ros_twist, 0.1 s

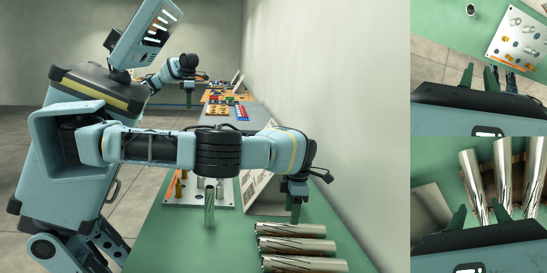R 620 -232 91, 1 1 -100, -18 -98 -2, 57. L 343 383 312, -1 1 -100, -1 -100 -1, 24. Base. Camera 277 -885 542, 11 95 -29, 99 -11 2

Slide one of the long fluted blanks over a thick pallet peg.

right_twist: {linear: {x: 0.005, y: 0.005, z: -0.128}, angular: {x: 0.00, y: 0.00, z: 0.04}}
right_gripper: {position: 0.057}
left_twist: {linear: {x: 0.000, y: 0.000, z: 0.000}, angular: {x: 0.00, y: 0.00, z: 0.00}}
left_gripper: {position: 0.024}
cmd_vel: {linear: {x: 0.000, y: 0.000}, angular: {z: 0.00}}
